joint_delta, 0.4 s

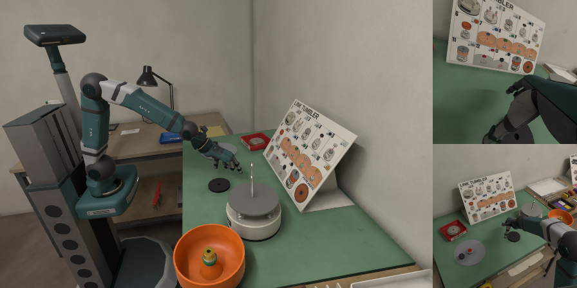R joints 8 8 119 12 29, 586 -48 51, 16 27 -95, 86 -52 0, 67, tips 15 -9 124, 15 102 125, 6 44 74. Torso joints 413. Camera 519 -873 575, 3 90 -44, 99 -7 -8

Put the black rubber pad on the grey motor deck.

R524475532493499504t500497499i500503499m500500500
